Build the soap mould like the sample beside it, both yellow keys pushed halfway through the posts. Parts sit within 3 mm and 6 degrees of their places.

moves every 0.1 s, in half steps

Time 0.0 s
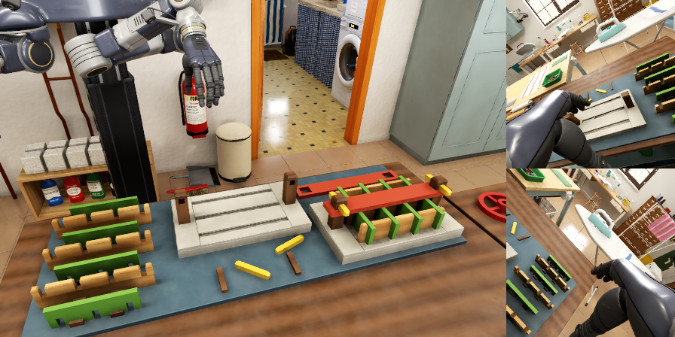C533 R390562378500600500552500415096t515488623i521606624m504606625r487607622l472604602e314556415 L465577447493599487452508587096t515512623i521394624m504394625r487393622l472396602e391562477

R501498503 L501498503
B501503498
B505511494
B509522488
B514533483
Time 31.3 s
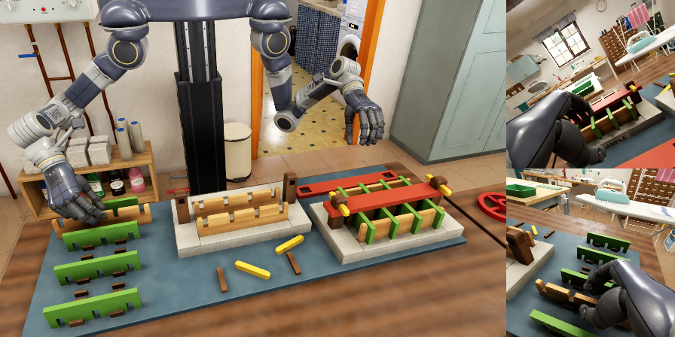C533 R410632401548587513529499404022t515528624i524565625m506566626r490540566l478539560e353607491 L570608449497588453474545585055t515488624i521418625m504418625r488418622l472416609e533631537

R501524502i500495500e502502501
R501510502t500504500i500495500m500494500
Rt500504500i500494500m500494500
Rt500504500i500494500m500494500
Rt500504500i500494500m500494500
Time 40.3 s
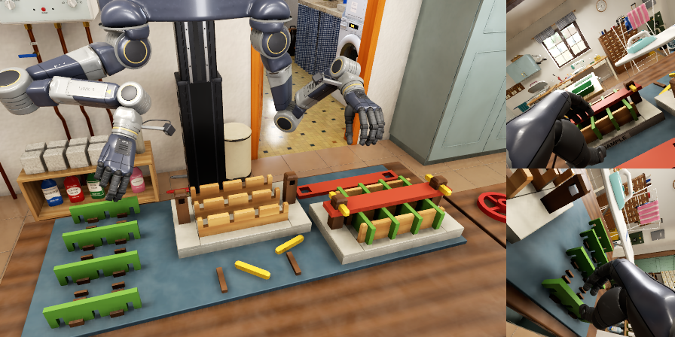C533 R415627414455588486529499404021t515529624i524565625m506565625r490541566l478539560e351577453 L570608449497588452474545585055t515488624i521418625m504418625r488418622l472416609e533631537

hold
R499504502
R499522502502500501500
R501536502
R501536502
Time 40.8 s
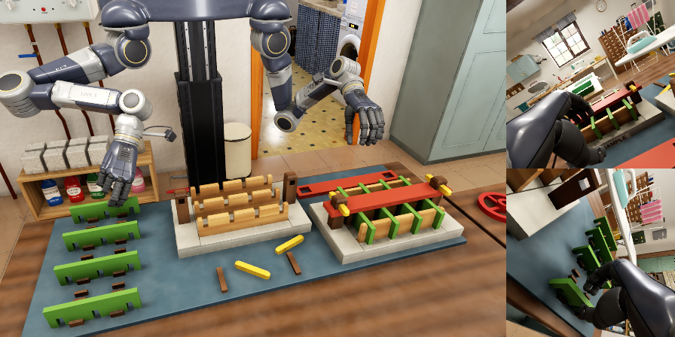C533 R415633415455588487529500404021t515529624i524565625m506565625r490541566l478539560e352579453 L570608449497588452474545585055t515488624i521418625m504418625r488418622l472416609e533631537

R501530502t500505500i500496500m500495500
R499518502
R499508502i500496500m500495500
Rt499504500i500496500m500495500
Rt499504500i500496500m500495500
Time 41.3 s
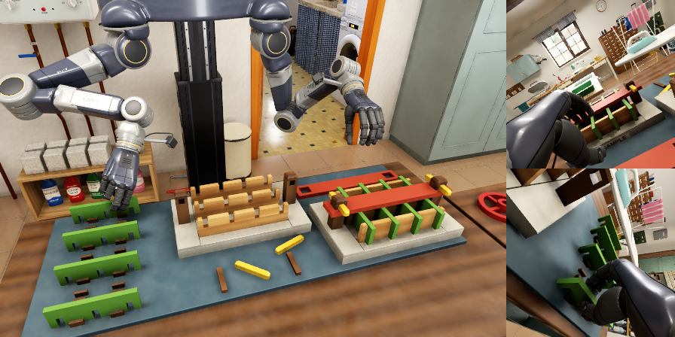C533 R415636415455588487529500404009t515534624i524559625m506558626r490541566l478539560e352582454 L570608449497588452474545585055t515488624i521418625m504418625r488418622l472416609e533631537

Rt500504500i500496500m500494500
Rt500499500i500496500m500499499
Rm500500499
Rt501508498i499499499m500496498
Rt501516495i498497498m500493497r500500497l501501498
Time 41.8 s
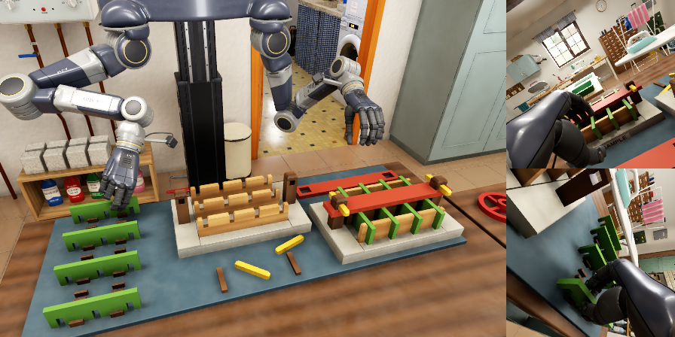C533 R415636415455588487529500404007t515535625i524557625m506556625r490541566l478539560e352582454 L570608449497588452474545585055t515488624i521418625m504418625r488418622l472416609e533631537

Rt502521493i498494497m499491496
R499494502t502518494i499493498m499490496r500500497l501500497
R499482502r500500497l500500498
R499466502i499493497r500500497l500500498e500482494
R499450502m499490495r500500497l500500498e498476491
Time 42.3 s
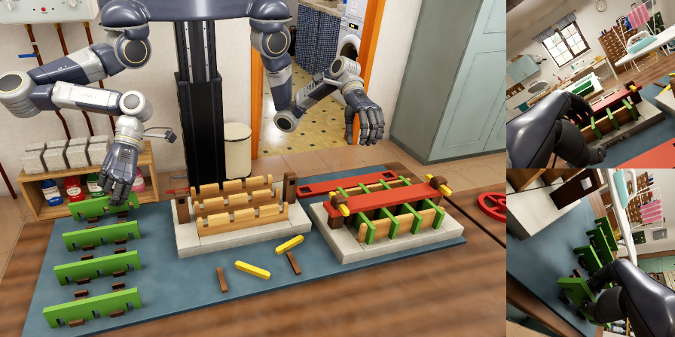C533 R415631415455588487529500404005t515536624i524556625m507556626r490540561l479540555e352580454 L570608449497588452474545585055t515488624i521418625m504418625r488418622l472416609e533631537

R505436504500498500500e502474486
R521422506502492501500t501517494r500501497l501501498e510474474
R540418507500482500500e523468463
R562430509500470500500l500501498
R576446511500464500500r499501498
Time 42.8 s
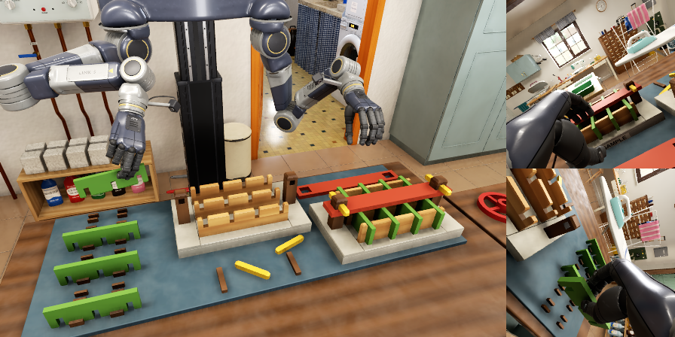C533 R426612416458588480545501411005t515536624i524556625m506556626r490541557l479541552e356572446 L570608449497588452474545585055t515488624i521418625m504418625r488418622l472416609e533631537

R580460512500462500500
R580470512500462500500l500501499e546482455
R580476512500462500500e543480458
R580482512500462500500
R578484512498462499500
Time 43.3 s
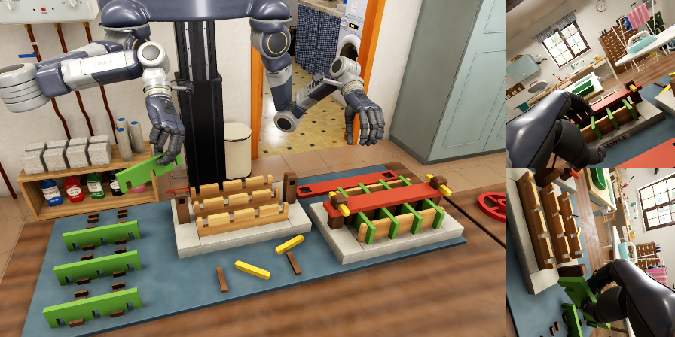C533 R449605418468588466574501433005t515536624i524556625m506556626r490542556l478542551e369568433 L570608449497588452474545585055t515488624i521418625m504418625r488418622l472416609e533631537

R578486512499462498500
R578490512501462498500
R578492512500462500500e542492477
R578492512500462500500e541492479
R578492512501462498500e540498482
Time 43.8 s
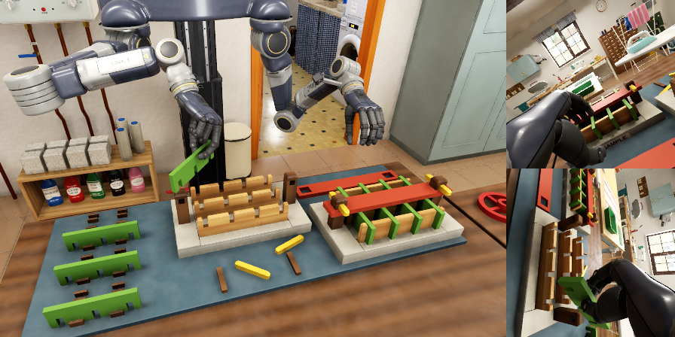C533 R471602421482588457593501464005t515536624i524556625m506556626r490542556l478542551e382566426 L570608449497588452474545585055t515488624i521418625m504418625r488418622l472416609e533631537

R576494511501462498500e535502485
R576498511498462499500e542502485
R576502511498462499500e539506486
R578502512501462498500e539508488
R576506509501462498500e540510491
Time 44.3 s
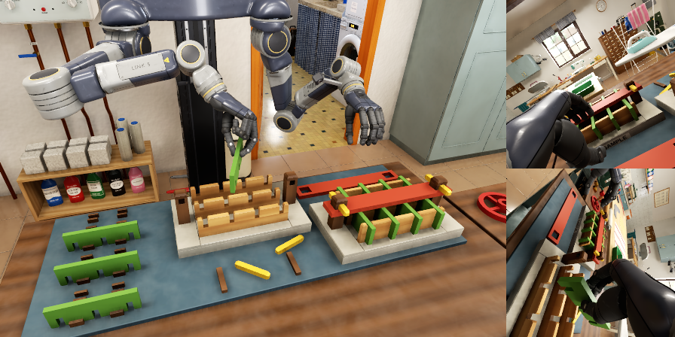C533 R494602423499588453600501500005t515536624i524557625m506556626r490542556l478542551e394566422 L570608449497588452474545585055t515488624i521418625m504418625r488418622l472416609e532631537

R574516511501462498500e546510492
R574526511501462498500t500517494i499494498m499489494r500501500 Le504502501
R564536508500468500500
R540542505500478500500
R517540505501488498500
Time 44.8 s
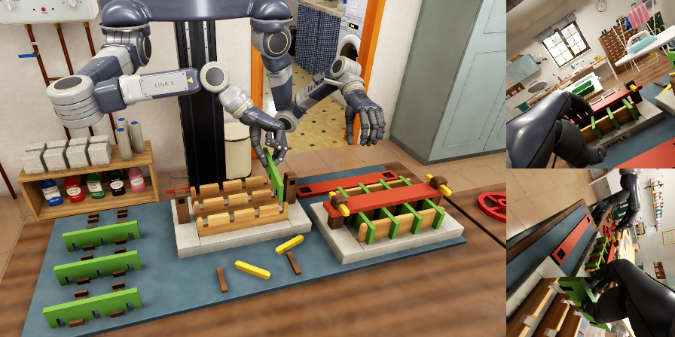C533 R511612425512589455596501528005t515536624i524557625m506555625r490543556l478542551e405571421 L570609449496588452474545585055t515488624i521418625m504418625r488418622l472416609e533631537

R503522503
hold
R498500501
hold
R498500501498498499500
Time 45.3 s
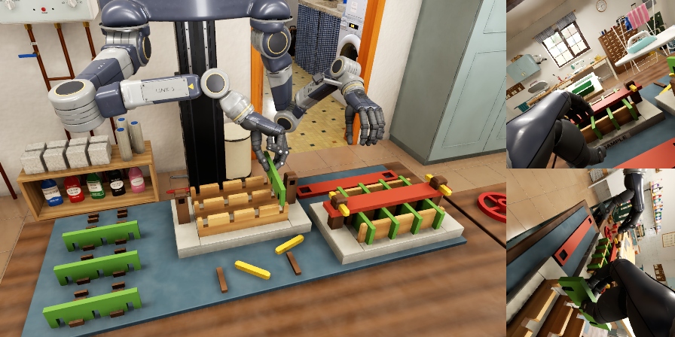C533 R511614425513588455596500529005t515536624i524557625m506555625r490543556l478542551e405573421 L570608449496588452474545585055t515488624i521418625m504418625r488418622l472416609e533631537

R495506503494494500500
R495514505491492502500
R495516505494492500500
R497518503
R498518501
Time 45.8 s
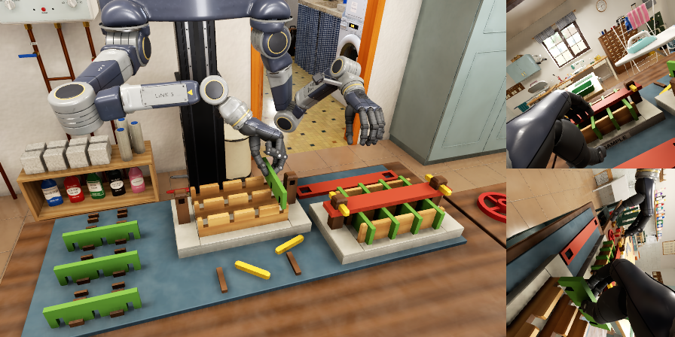C533 R511618426516586452594502534005t515536624i524557625m506555625r490543556l478542551e404575421 L570608449496588452474545585055t515488624i521418625m504418625r488418622l472416609e533631537

R498520501499500502500
R498530501
R499538502
R498540501
R498534501t499511497i499496499m500493497
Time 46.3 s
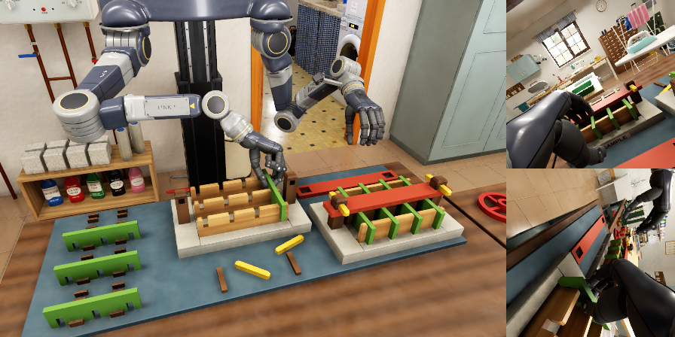C533 R511627425515586452594503534005t515536624i524557625m506555625r490543556l478542551e404580423 L570608449496588452474545585055t515488624i521418625m504418625r488418622l472416609e533631537

R498520501t500503499i500499500m500498499
Rt500499500i500501500m500501500
R498502501t500498500i500503500m500502500
Rt500497500i500504500m500504500
Rt500495500i500505500m500507500r500500501l500500501
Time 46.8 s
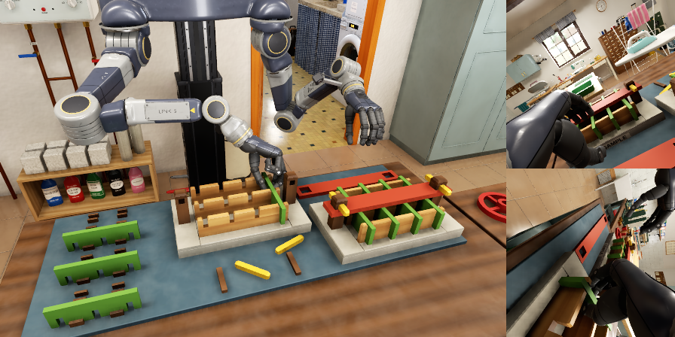C533 R511629425515586452594503534012t515532625i524560625m506559626r490543556l478542551e404582423 L570608449496588452474545585055t515488624i521418625m504418625r488418622l472416609e533631537

Rt500496500r500499502l500499501
Rt500498500r500498506l501497503
R498494501t500498500i500502501m500503500r500499504l500499503e499492498
R498482501l501499506e499486496
R498468501i500502500r500500502e500480494
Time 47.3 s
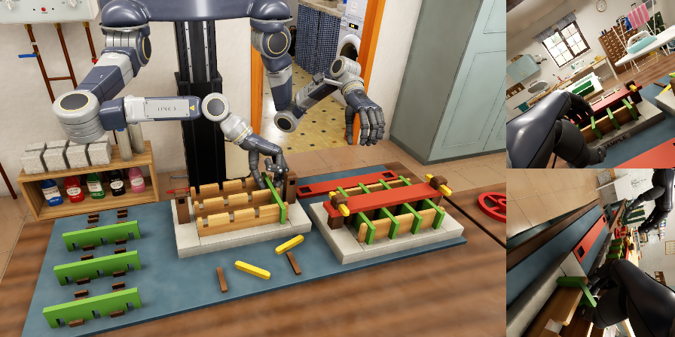C533 R511627425515586452594503534022t515528625i524565626m506565626r490541561l479539557e404581423 L570609449496588452474545585055t515488624i521418625m504418625r488418622l472416609e533631537

R496446501500502500500e498468491
R488426499501506498500r500500502e494460492
R471416492501514498500r500500502l500500501e485454494
R452414484500524500500r500500502
R440432479502532499500
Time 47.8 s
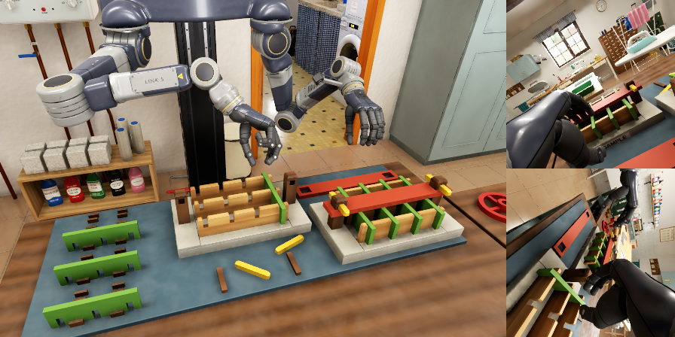C533 R503606423509586450598502521023t515528625i524566625m506566626r490541565l479539560e400570421 L570608449496588452474545585055t515488624i521418625m504418625r488418622l472416609e533632537

R431456474502536499500r500499501
R429476473501538498500r500499501
R429486473500538500500e459488511
R431496474500538500500e457494513
R431504474501538498500e460500516
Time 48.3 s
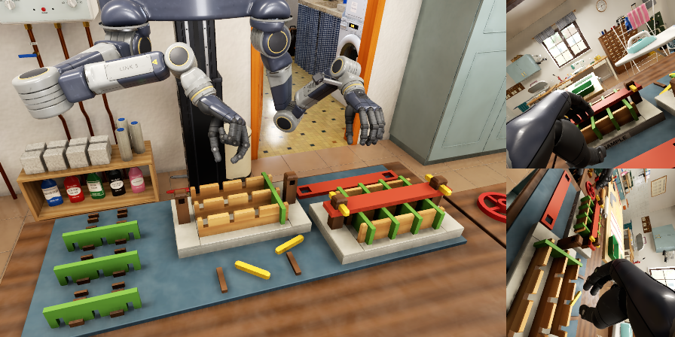C533 R483602415492587451599500485023t515528625i524566625m506566626r490540566l479539560e387567424 L570608449497588452474545585055t515488624i521418625m504418625r488418622l472416609e532631537

R428508475502538499500
R429510473502538501500
R431514474500538500500
R431518474500538500500e463508519
R429520473502538499500e462510523
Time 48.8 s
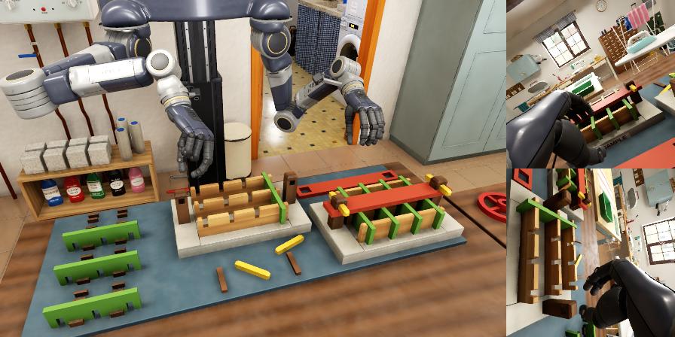C533 R463606407477588459587499450023t515528625i524566625m506566626r490540566l479539560e376569429 L570608449496588452474545585055t515488624i521418625m504418625r488418622l472416609e533631537

R429520473502538499500e464512523
R429520473500538500500e469512522
R429520471500538500500e471512523
R429522471502538499500e474514524
R429526473502538499500e472518525
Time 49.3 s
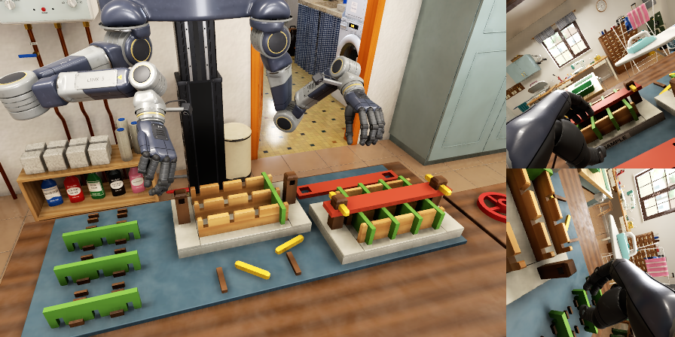C533 R443612399465589471563499422023t515528625i524566625m506566626r490540566l479539560e366573436 L570608449497588452474545585055t515488624i521418625m504418625r488418622l472416609e533631537

R429528473500538500500e474516524
R429532473500538500500e479516523
R431536472501536498500e483520524
R435542473501534498500e483522524
R451544482500524500500
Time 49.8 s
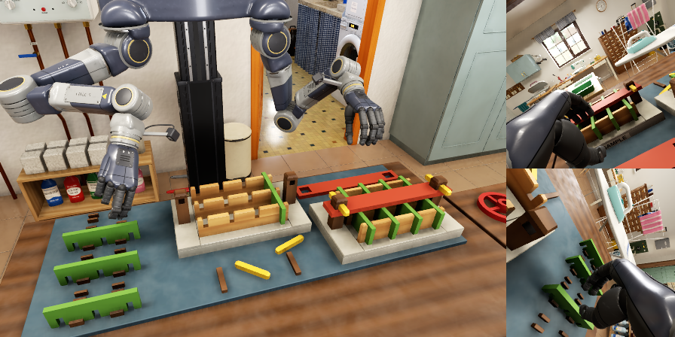C533 R424623392459590485533500406023t515528625i524566625m506566626r490540566l479539560e360579443 L570608449497588452474545585055t515488624i521418625m504418625r488418622l472416609e533631537

R471540492500514500500
R488522497500508500500
hold
hold
hold
hold
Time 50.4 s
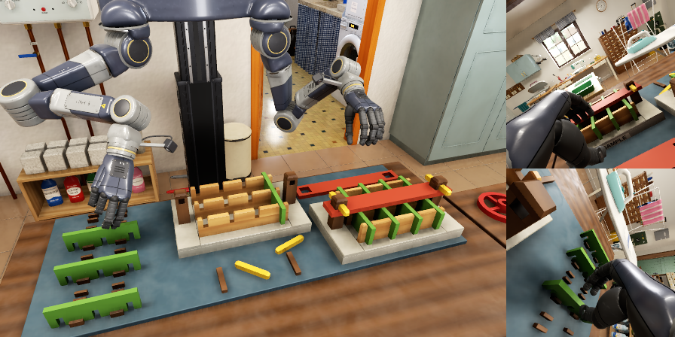C533 R421627391458590488528500404023t515528625i524566625m506566626r490540566l479539560e359582445 L570608449497588452474545585055t515488624i521418625m504418625r488418622l472416609e533631537

hold
R499518504500498500500
R499536504500496500500
R497538503
R499530502498498499500t500506500i500496500m500495500
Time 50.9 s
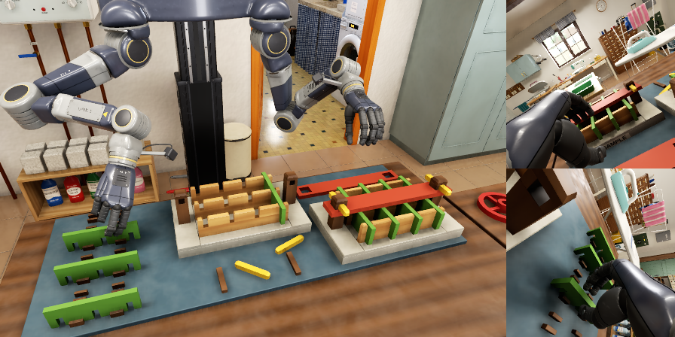C533 R421634392458590487530500405022t515528625i524565625m506566626r490540566l479539560e359585447 L570608449497588452474545585055t515488624i521418625m504418625r488418622l472416609e533631537

R499520502i500495500m500494500
R499510502t500506500i500495500m500494500
Rt500506500i500495500m500494500
Rt500506500i500495500m500494500
Rt500502500i500494500m500494500
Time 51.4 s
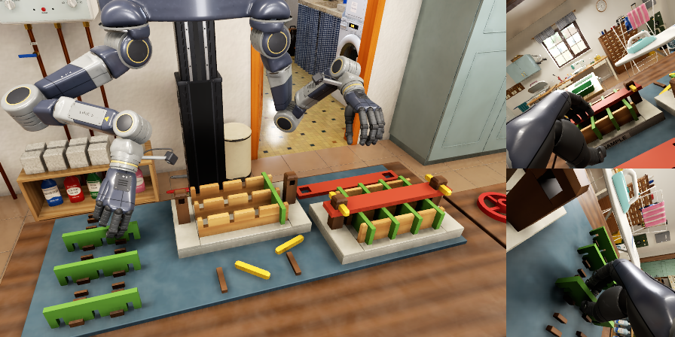C533 R421636391458590486530499405007t515535626i524558626m506557627r490540566l479539560e359586448 L570608449497588452474545585055t515488624i521418625m504418625r488418622l472416609e533631537

Rt500501499m500499499
Rt501511497i499497499m500496498l500500499
Rt502519494i498496498m500494497r500500497l500500497
Rt502522492i498493496m500491495l501500497
Rm499490495r500500497
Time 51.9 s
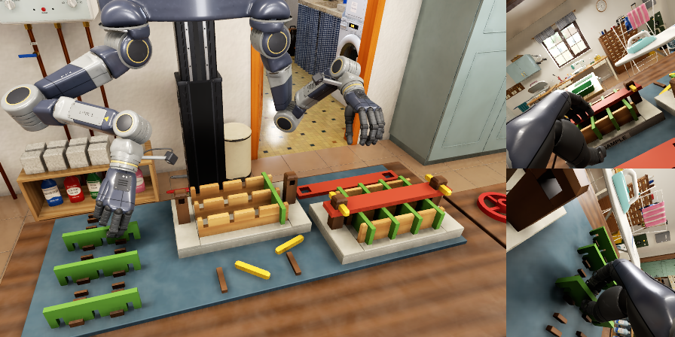C533 R421636391458590486530499405005t515537625i524557625m507557626r490540563l479539557e359586448 L570608449497588452474545585055t515488624i521418625m504418625r488418622l472416609e533631537

R499496502t502519493i498491497r500500497l501501498
R499484502l501501498e500486494
R499470502i498491497r500500497l500500498
R499454502r500500497l500500498
R501440502
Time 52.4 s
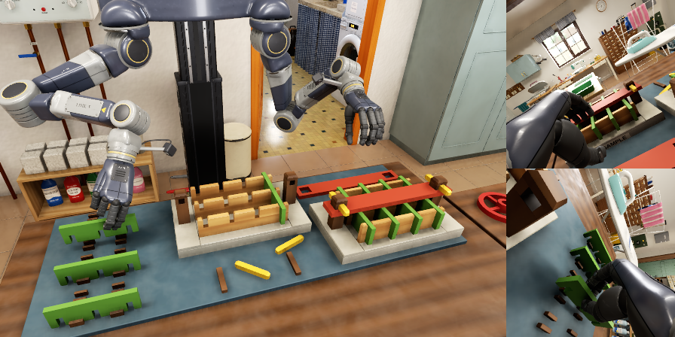C533 R421628392459590486530499405005t515537625i524557626m506557626r490540559l479540554e358583447 L570608449497588452474545585055t515488624i521418625m504418625r488418622l472416609e533631537

R509422507499494502500r500501498l500501498
R520410510499488502500e504454478
R537416517500478500500e504452478
R552432523500468500500r500501499l500501499
R557450527499464502500
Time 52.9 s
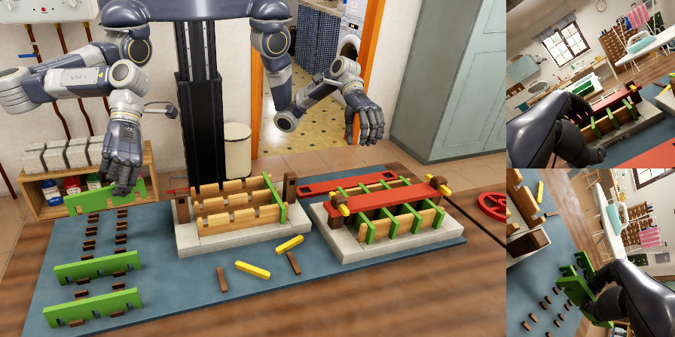C533 R431608395462590477549499413005t515537625i524557626m506557626r490541557l478541552e360572442 L570608449497588452474545585055t515488624i521418625m504418625r488418622l472416609e533631537

R557466527499464502500
R557476527500464500500r499501499
R557484527500464500500e515488485
R557488527499464502500
R555492526499464502500
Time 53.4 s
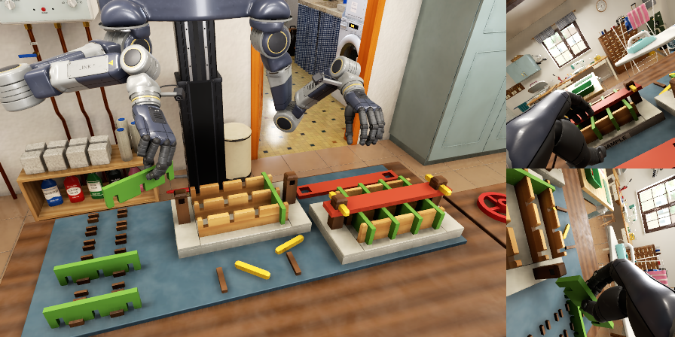C533 R447602402470589465576500435005t515537625i524557626m506557626r490542556l478542551e364569437 L570608449497588452474545585055t515488624i521418625m504418625r488418622l472416609e533631537

R557494525500464500500
R555498524500466500500
R555500524500466500500
R555500526500464500500e523500486
R555500526500464500500e521496485
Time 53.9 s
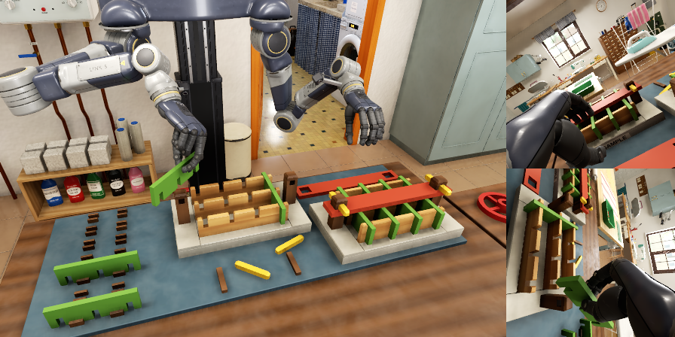C533 R463602408483589457593501464005t515537625i524557626m506557626r490542556l478542551e370569433 L570608449497588452474545585055t515488624i521418625m504418625r488418622l472416609e533631537

R555502526500464500500e521498485
R555504524500464500500
R555506524500464500500
R555508524500464500500
R555508526499464502500
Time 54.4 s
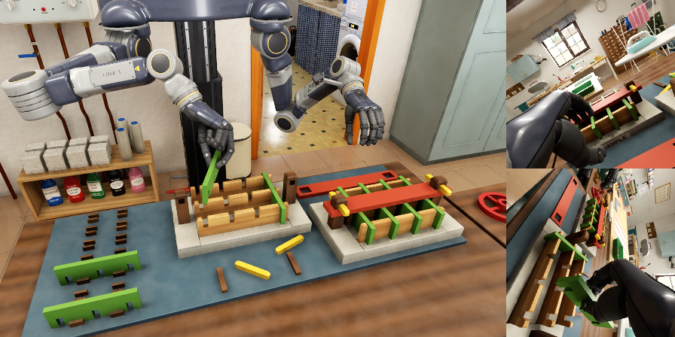C533 R480604414498589454600502498005t515537625i524557626m506557626r490542556l478542551e378570428 L570608449497588452474545585055t515488624i521418625m504418625r488418622l472416609e533631537

R553510526499464502500
R554514524500464500500e533504487
R554520524501464498500e532508488
R550526521498468499500
R535532516500476500500
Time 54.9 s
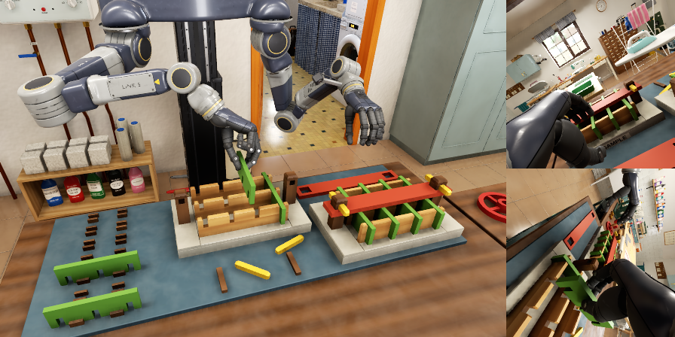C533 R495610420512588455595503530005t515537625i524557626m506557626r490542556l478542551e388572424 L570608449497588452474545585055t515488624i521418625m504418625r488418622l472416609e533631537

R520532510500486500500
R509520507500494500500
hold
Rt501518493r500501499
hold
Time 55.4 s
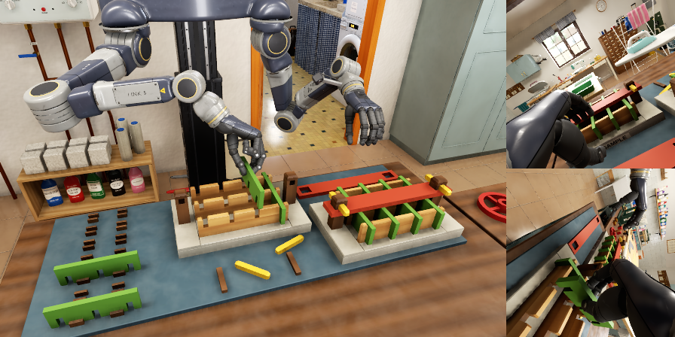C533 R497614421513588455594503534005t514537625i524557626m506557626r490542556l478542551e390575424 L570608449497588452474545585055t515488624i521418625m504418625r488418622l472416609e533631537

R498500501501500498500
R496504501502502492500
R493510502505504489500
R493514502505502491500
R496516501502502494500
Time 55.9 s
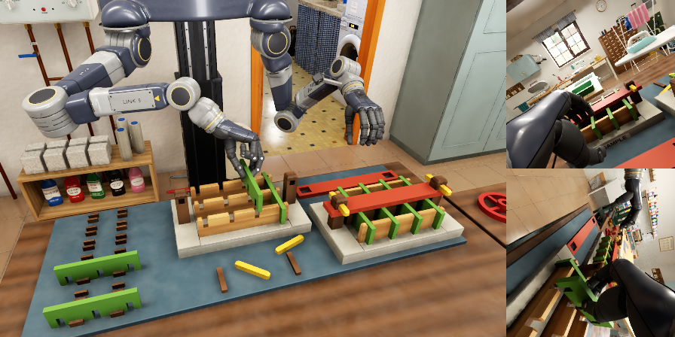C533 R496616421519589458594496533005t514537625i524557626m506557626r490543556l478542551e387579426 L570608449496588452474545585055t515488624i521418625m504418625r488418622l472416609e533631537

R498518501
R499518502
R498528501
R498538501e496516507
R498538501e498516508
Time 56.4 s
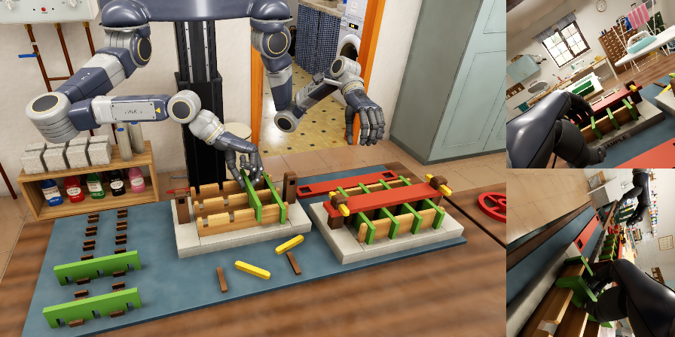C533 R496624421519589458595495532005t514537625i524557626m506557626r490543556l478542551e386584428 L570608449497588452474545585055t515488624i521418625m504418625r488418622l472416609e533631537

R498536501t501514495i499494497m500492496e498518508
R499524502t500505499i500498499m500497499
R499510502t500499500i500501500m500501500
Rt500498500i500502500m500502500
Rt500497500i500503500m500503500
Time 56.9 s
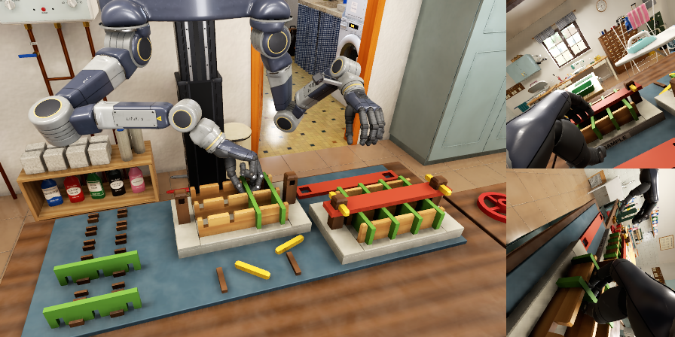C533 R496629421519589458595495532009t514534625i524559625m506559626r490543556l478542551e385587429 L570608449497588452474545585055t515488624i521418625m504418625r488418622l472416609e533631537

Rt500496500i500504500m500504500
Rt501495499i500505500m500506499r500499504l501498502
Rm500504499l501497503
Rt501500500i500499500m500500499r500498507l500498506
Rt500498500i500502500m500502500
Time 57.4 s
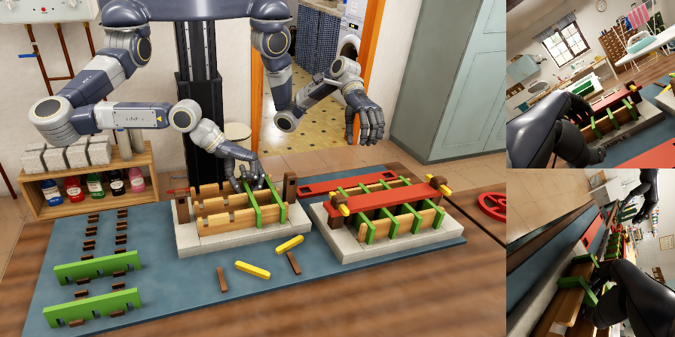C533 R496629421519589458595495532018t515530624i524563625m506563625r490541562l478539556e385587429 L570608449497588452474545585055t515488624i521418625m504418625r488418622l472416609e533631537

Rr500500503l500500503
R499488502m500502500r500500502l501500502
R499474502r500500502
R494456498500502500500r500500502l500500502
R489436495500506500500l500500501
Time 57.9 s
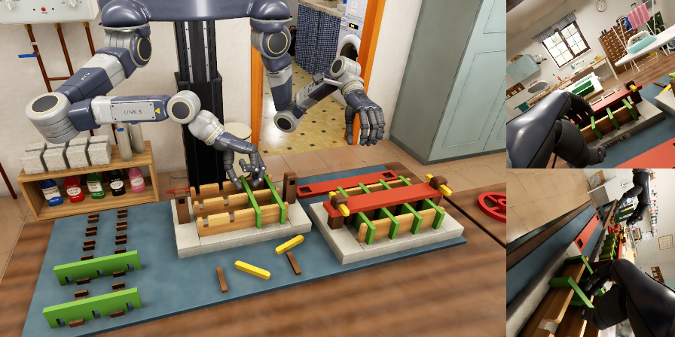C533 R496622420518589458595495531022t515528624i524565625m506566625r490541565l478539559e385584428 L570608449497588452474545585055t515488624i521418625m504418625r488418622l472416609e533631537

R477430485500516500500
R462434473502526501500e478464498
R452450463502532501500e470470504
R447470460502536501500e468482510
R447484460502538501500
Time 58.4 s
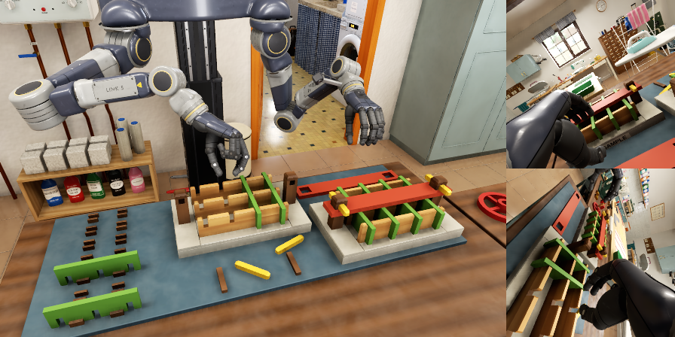C533 R484608411506589456600495504022t515528624i524565625m506566625r490541566l478539560e379576429 L570608449497588452474545585055t515488624i521418625m504418625r488418622l472416609e533631537

R447492460502538501500
R447498460502538501500
R445502459500538500500
R447504460500538500500
R447504460502536501500e487494509
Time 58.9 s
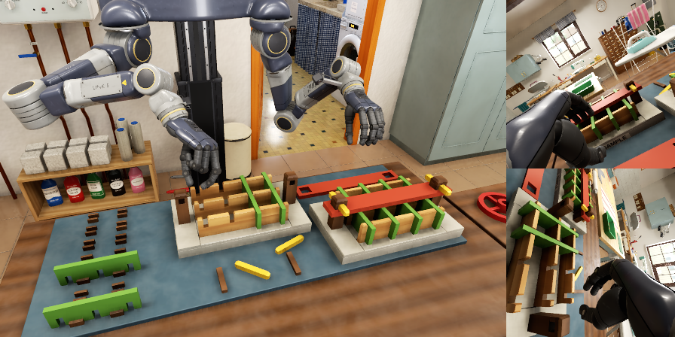C533 R469609400490590458594495468022t515528624i524565625m506566625r490541566l478539560e373578433 L570608449497588452474545585055t515488624i521418625m504418625r488418622l472416609e533631537

R448504458501536502500
R448504458501538502500
R447504460502538501500
R445502459502538501500
R446502457502536501500
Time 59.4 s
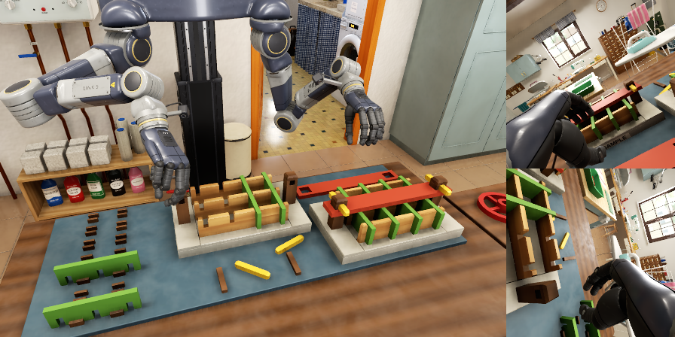C533 R453610388476591467577497436022t515528624i524565625m506566625r490541566l478539560e370577435 L570608449497588452474545585055t515488624i521418625m504418625r488418622l472416609e533631537

R448504458502536501500e496494501
R448506458499538502500
R448506458499538502500
R447512460502536501500
R445520459502536501500
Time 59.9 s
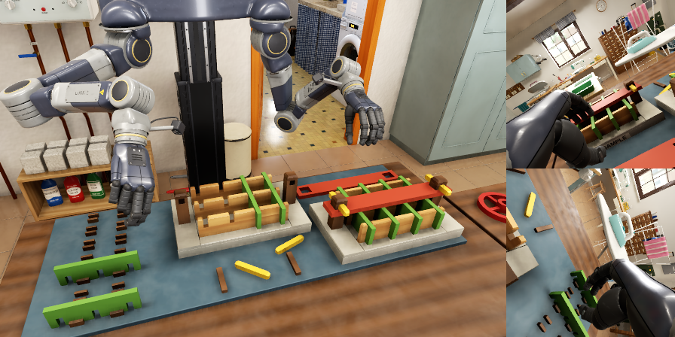C533 R438613376465591479550499413022t515528624i524565625m506566625r490541566l478539560e369578435 L570608449497588452474545585055t515488624i521418625m504418625r488418622l472416609e533631537

R447534460502536501500e504506499
R451550461501534502500
R465556471499524502500
R483552487500512500500
R494534498
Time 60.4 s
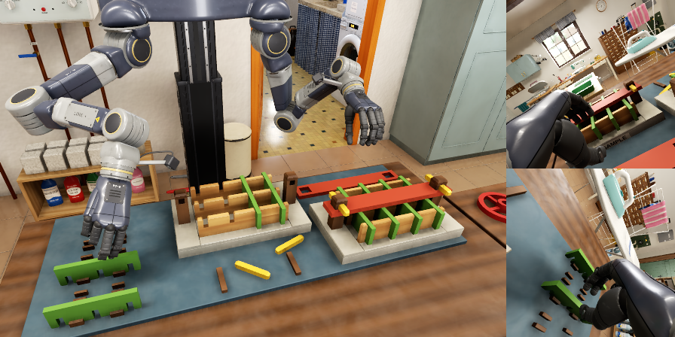C533 R428626368461591489529501404022t515528624i524565625m506566625r490541566l478539560e371583436 L570608449497588452474545585055t515488624i521418625m504418625r488418622l472416609e533631537

hold
R499500502
hold
hold
R499510504499502502500
R499528504498502506500
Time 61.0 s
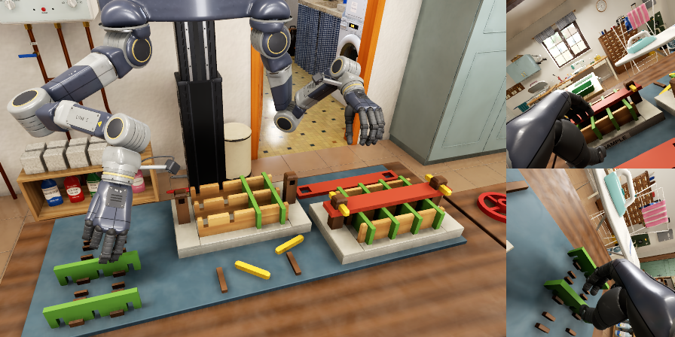C533 R428629369460591489528501404022t515528624i524565625m506566625r490541566l478539560e371584436 L570608449497588452474545585055t515488624i521418625m504418625r488418622l472416609e533631537

R499538504500500506500
R499534502i500499500e506508500
R499524502t500504500i500495500m500495500
R499512502
Rt500504500i500495500m500495500
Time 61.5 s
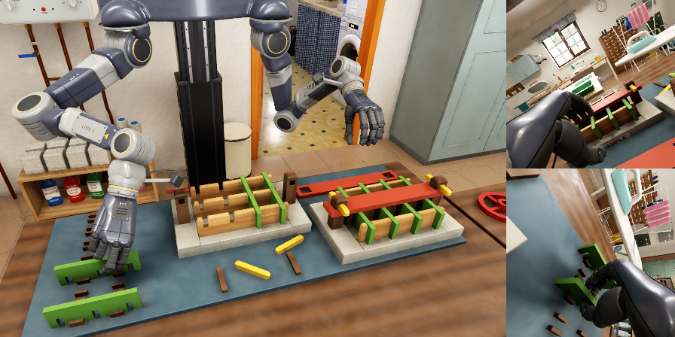C533 R428636369458590489528501404015t515532624i524561625m506561625r490541566l478539560e372587437 L570608449497588452474545585055t515488624i521418625m504418625r488418622l472416609e533631537

R498500501t500504500i500495500m500495500
Rt500504500i500495500m500495500
Rt500504500i500495500m500495500
Rt500499500i500498500m500495500
Rt501505499i499498499m500498499
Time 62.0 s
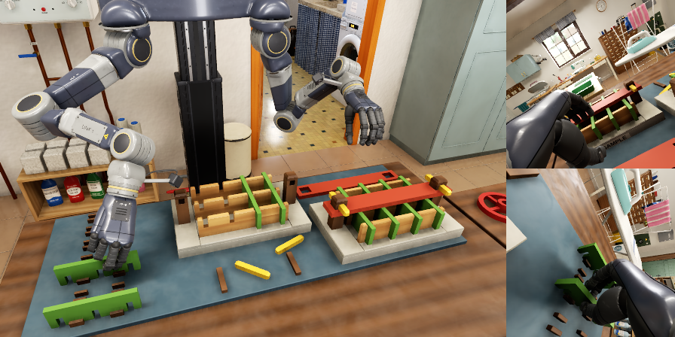C533 R428636369458590489528501404008t515533625i524556626m506555626r490541566l478539560e372587437 L570608449497588452474545585055t515488624i521418625m504418625r488418622l472416609e533631537

Rt501512496i498495498m500497497r500500498l501501498
Rt502519493i498493497m500495496r500500497
Rt502517494i499492497m499493496r500500497l501500497
R499488502i499491497m499492497r500500497l501500497
R499474502r500500497
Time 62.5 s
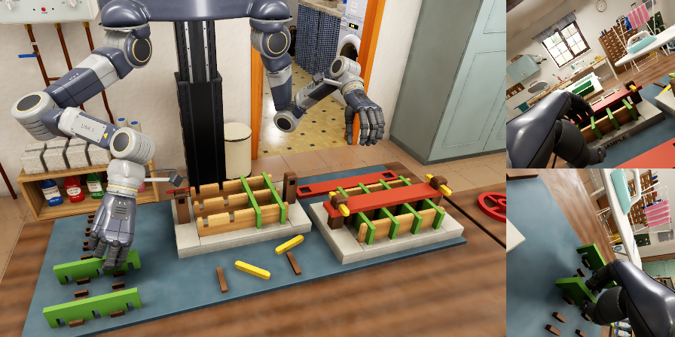C533 R428635368458590489528501404005t515536624i524556626m506556625r490541562l479539556e372587437 L570608449497588452474545585055t515488624i521418625m504418625r488418622l472416609e533631537

R499458502r500500497l500500498
R501446502m500492496r500500497l500500498
R505430505500496500500e499466487
R511412512500492500500r500501497l500501498e493454488
R521412523498482499500e494460492
